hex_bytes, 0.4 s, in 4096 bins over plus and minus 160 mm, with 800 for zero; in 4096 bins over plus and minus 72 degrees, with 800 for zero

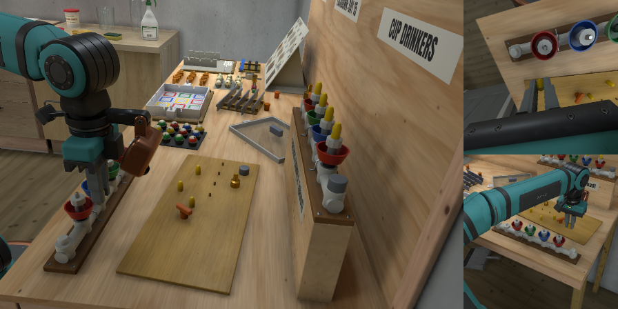R -208 371 510, 0 100 0, 8 0 100, 12. Camera 496, 3 48 87, 100 -6 0

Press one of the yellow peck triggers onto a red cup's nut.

9F98C67CB800800800FFF
